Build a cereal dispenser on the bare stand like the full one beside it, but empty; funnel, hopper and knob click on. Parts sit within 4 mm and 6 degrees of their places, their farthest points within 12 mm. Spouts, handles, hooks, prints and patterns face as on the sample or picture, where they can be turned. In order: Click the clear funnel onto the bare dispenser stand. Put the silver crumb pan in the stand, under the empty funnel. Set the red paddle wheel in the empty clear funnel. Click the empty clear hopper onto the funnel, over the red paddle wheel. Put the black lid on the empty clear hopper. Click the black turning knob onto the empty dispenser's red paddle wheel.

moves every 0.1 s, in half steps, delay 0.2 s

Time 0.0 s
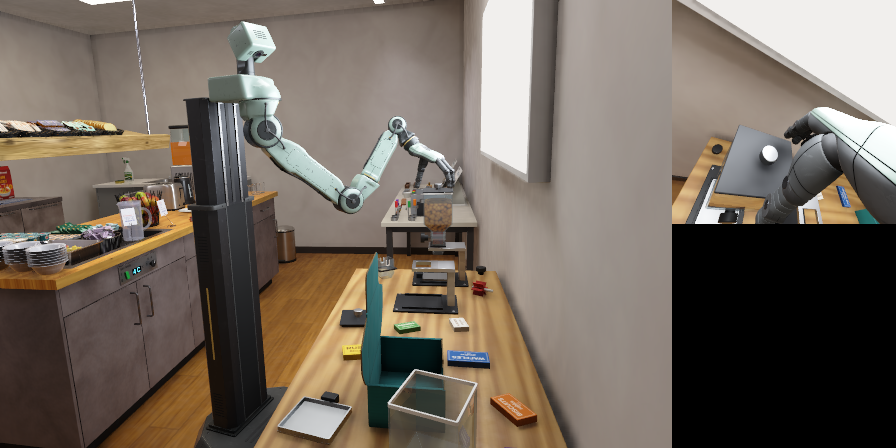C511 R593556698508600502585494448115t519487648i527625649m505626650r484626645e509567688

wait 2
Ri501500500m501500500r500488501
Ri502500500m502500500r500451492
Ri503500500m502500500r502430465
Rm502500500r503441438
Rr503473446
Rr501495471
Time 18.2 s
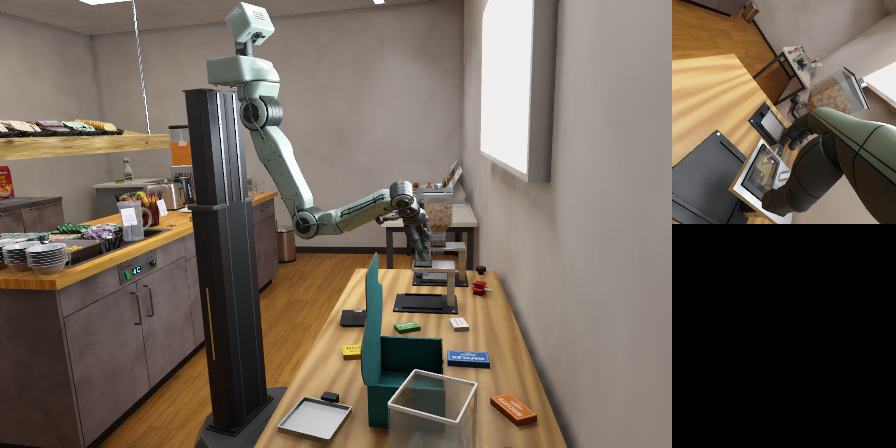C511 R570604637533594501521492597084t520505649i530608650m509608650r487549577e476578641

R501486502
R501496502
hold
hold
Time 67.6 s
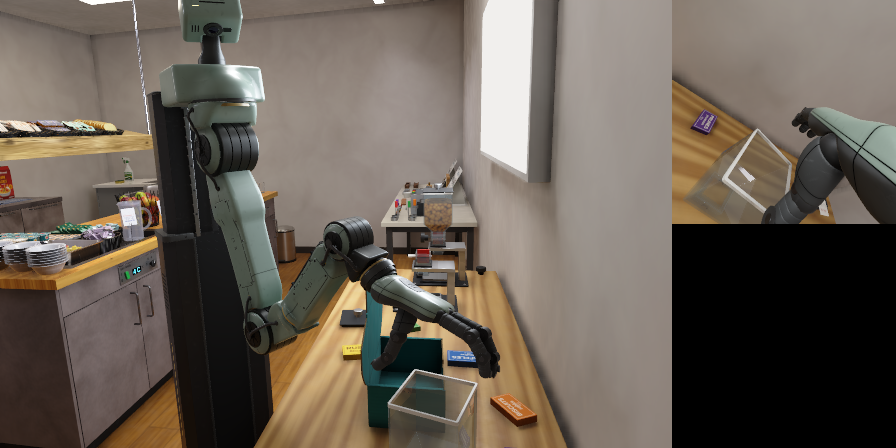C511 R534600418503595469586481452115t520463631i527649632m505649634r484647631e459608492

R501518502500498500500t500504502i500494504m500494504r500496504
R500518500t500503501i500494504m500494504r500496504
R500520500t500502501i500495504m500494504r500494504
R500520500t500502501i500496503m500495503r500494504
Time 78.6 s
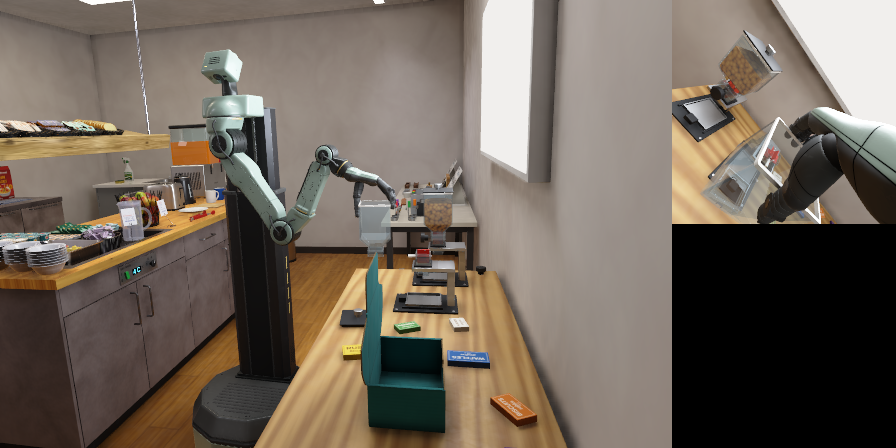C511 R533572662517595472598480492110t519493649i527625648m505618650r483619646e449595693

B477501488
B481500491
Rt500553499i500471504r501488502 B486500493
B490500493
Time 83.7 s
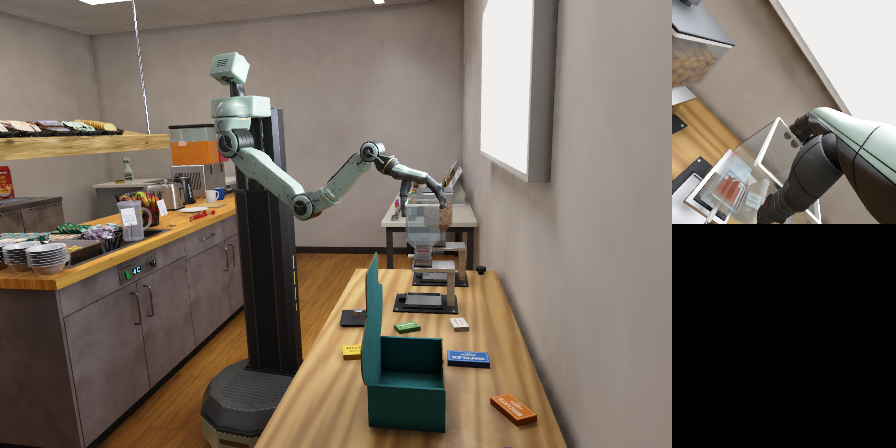C511 R571570638516594471596479483109t519492648i527623648m505617651r483618646e471571688

R501552497
R501554497
hold
R501552497
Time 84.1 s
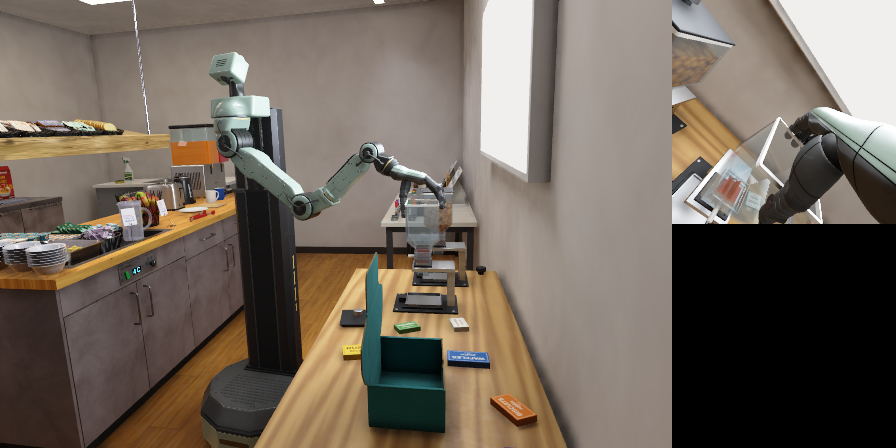C511 R571570638516594471596478483109t517493648i526623648m504618650r483620646e471571688

R501538497
R501520497
R501506497
R502494499
R500490500
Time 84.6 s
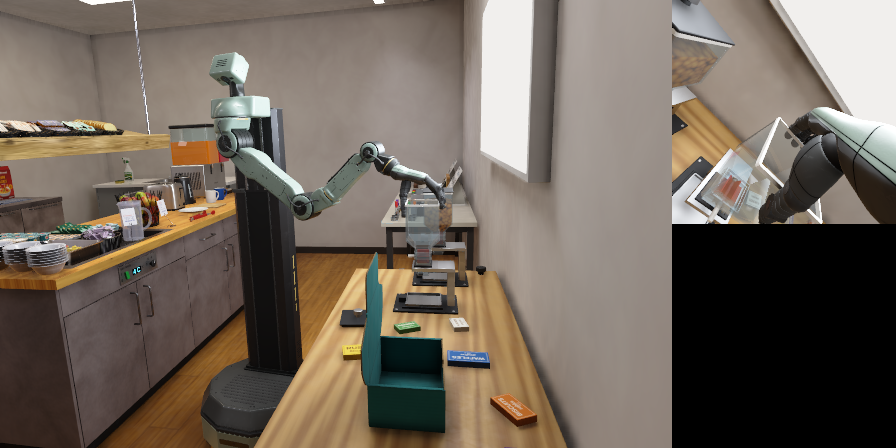C511 R571570638516595471596479483109t518493648i527624648m505618650r483620646e471571688

hold
hold
R501496502t500544501i499478504m500486499r500495501
R501500502t500515502i500493502m500495500r500498500
Rt500500501i500500501m500501500r500501500
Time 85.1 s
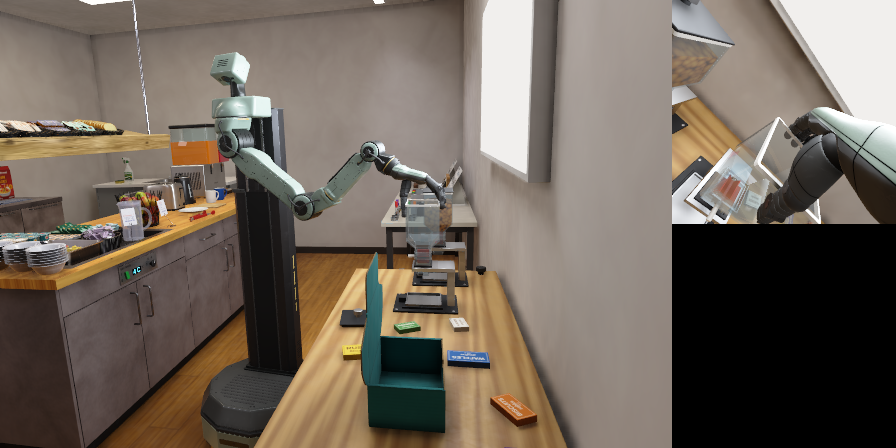C511 R571570637515595471596479483109t520492648i527623648m505618650r484619646e471571688

Rt500500501i500500501
R498500501t500501500i500499500m500501500r500501500
Rt501504501i500498500m500501500r500501500
Rt501505502i500500501m500502500r500503500
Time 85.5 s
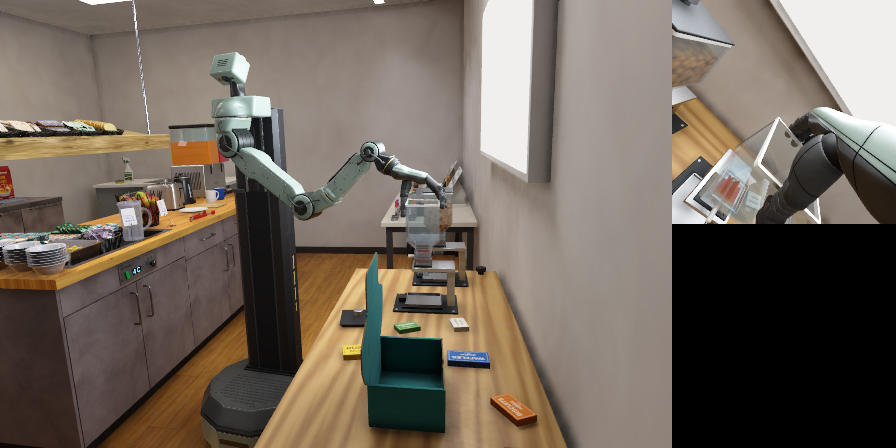C511 R571569637516594471596479483115t519485647i527628647m505620650r484621646e471571688

Rt501504502i500503500m500506499r500507499
R503496501t501499499i500503499m500511497r500512496
R502488499t501495495i500506496m500512494r500512494
R500470500t500490492i500509494m500510494r500510493
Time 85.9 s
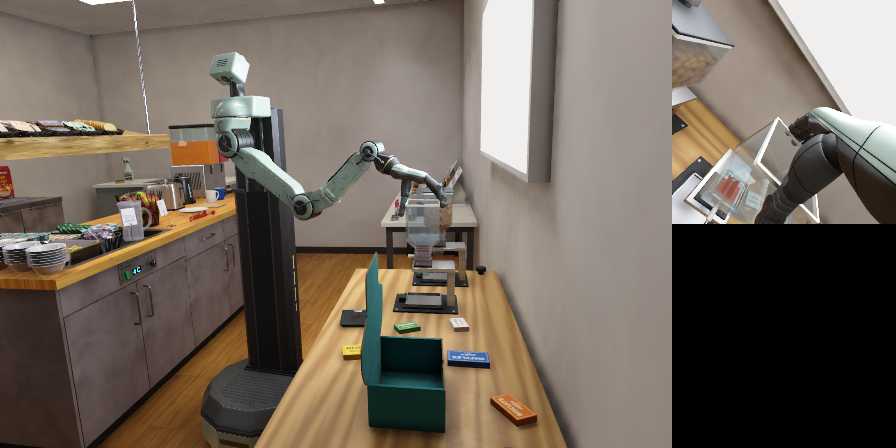C511 R571569637516594471596479484115t519484646i527632646m505623650r484625646e471571688

R497452499t499493495i500511493r500504496
R498444501t502496498i500507495r500501499
R497446499t502500501i501504497
R499462498t502500501i501503497
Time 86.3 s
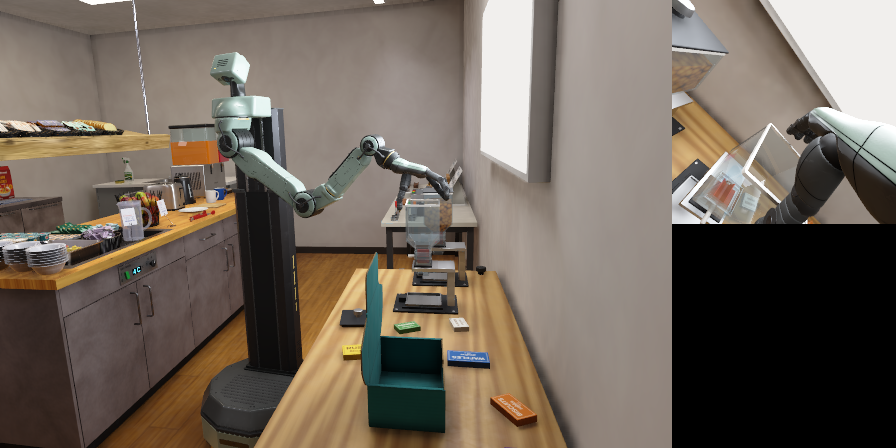C511 R571561637516594471596479484115t520476640i527636644m505637644r484638638e474566686

R499476498t498500501i501503497
Ri500504497
R501496502t498500500i500504497
Ri500504497
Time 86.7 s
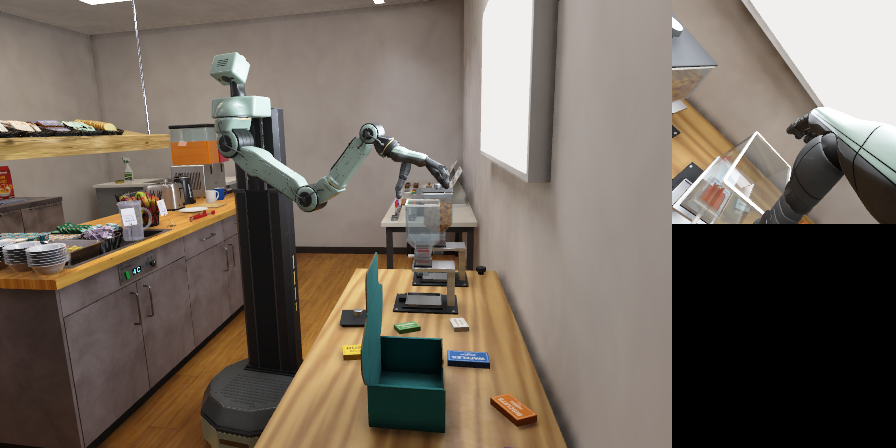C511 R571554637516594471596479484115t521476641i527635645m505637643r484637639e476562685

Ri500504497
Ri500504497
Ri500505496
Ri500505496
R500502500i500505496
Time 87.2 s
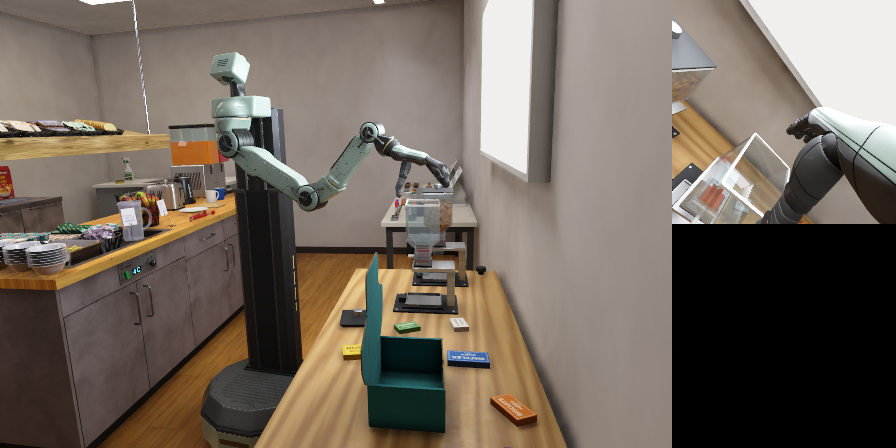C511 R571554637516594471596479483115t519476641i527635645m505637643r484637639e476562685

Ri501504497
Ri501504497
Ri501504497
Ri500505496
Ri500504497
Rt500502502i501501499m501498501r500490503
Rt500506504i503496502m502494503r500458501
Rt500510505i503493503m502491505r501423475
Rt500510504i502494502m502491505r502427448
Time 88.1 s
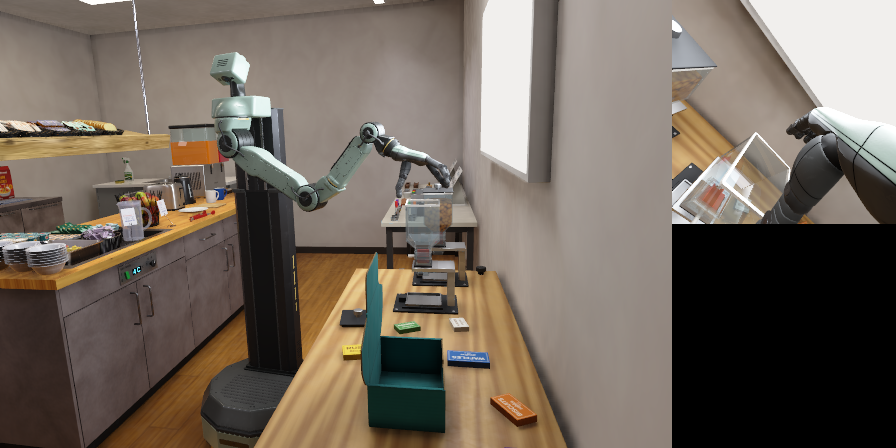C511 R571554637516594471596479484115t519476642i527633646m505637643r484635640e476562685

Rt500506503r503459448
Ri501500500
hold
Rr501500493
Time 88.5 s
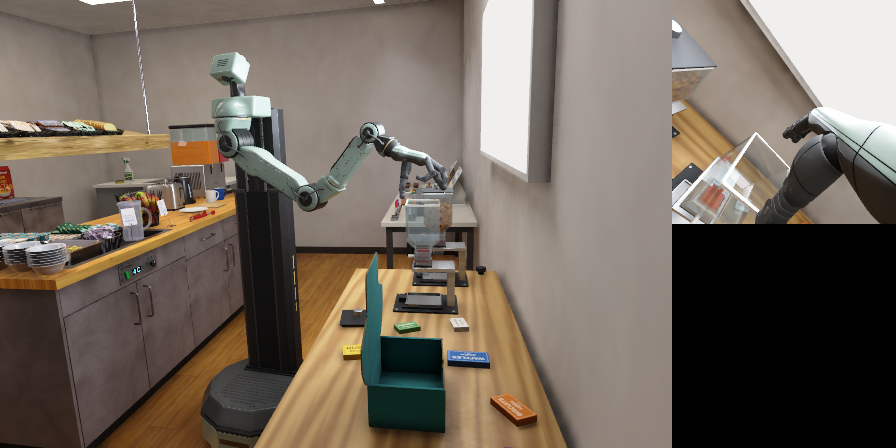C511 R571554637516594471596479483115t519487647i530621650m508626649r486549590e476562685

Rr500500494
hold
hold
R490496491500502500500t500507501i500498500m500496500
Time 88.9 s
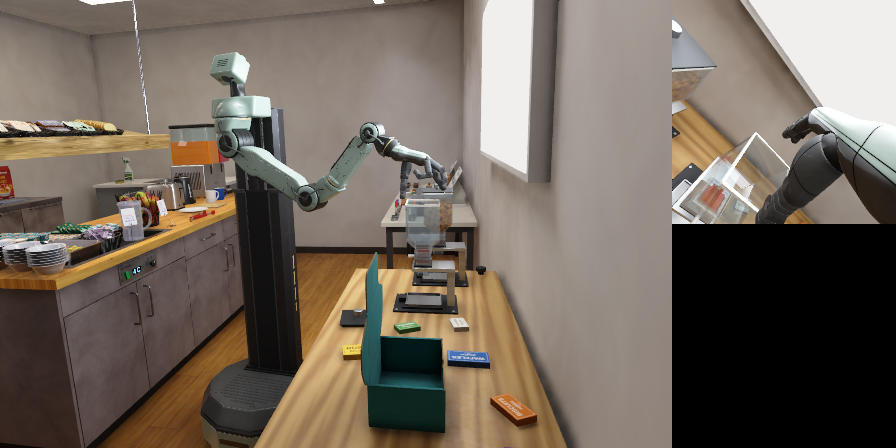C511 R571554637516594471596479484115t519487647i531623650m508626649r487548581e476562685

R479492480t500510501i500494500m500493500
R462488464504506498500t500512501i500492500m500490501
R444486447506508498500t500511500i500493499m500490500
R431494435505510496500t500511500i500493499m500489500
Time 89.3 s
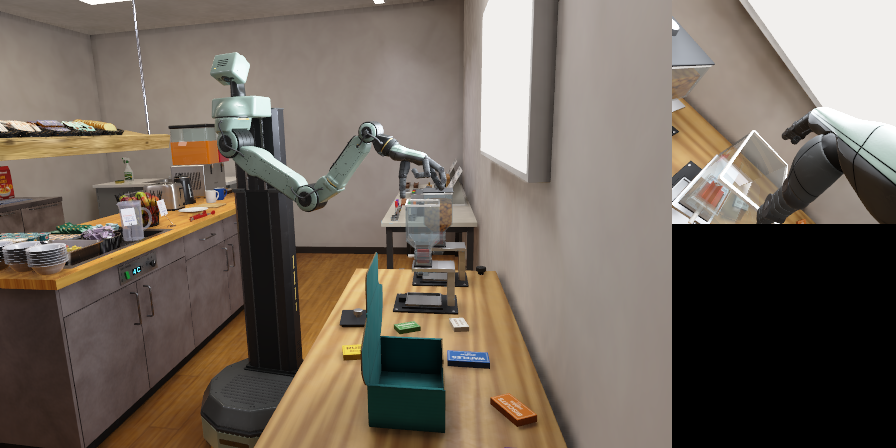C511 R569553635515594471596479483108t519493649i531619651m508622649r486548580e475562684

R426508429507510495500t500511500i500491500m500489500
R430532433506508498500t500511500i500490500m500489500
R435556442504506498500t500510500i500489500m500489500
R441574457503502497500t500503500i500490500m500490500
